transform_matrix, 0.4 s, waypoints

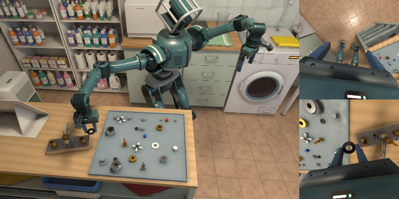R 171 -748 1019, -1 1 -100, -55 -84 0, 38. L 494 86 1191, 0 0 -100, 0 -100 0, 110. Base. Camera 885 -949 1837, -56 48 -68, 66 75 -2
right matrix: 0.836 -0.549 -0.008 0.171 -0.549 -0.836 0.006 -0.748 -0.010 -0.001 -1.000 1.019; gripper: 0.038
left matrix: 1.000 0.000 0.000 0.494 0.000 -1.000 0.000 0.086 0.000 0.000 -1.000 1.191; gripper: 0.110
base: 0.000 0.000 0.000

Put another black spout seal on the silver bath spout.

right matrix: 0.836 -0.549 -0.008 0.172 -0.549 -0.836 0.006 -0.748 -0.010 -0.001 -1.000 1.019; gripper: 0.024
base: -0.012 -0.012 0.000
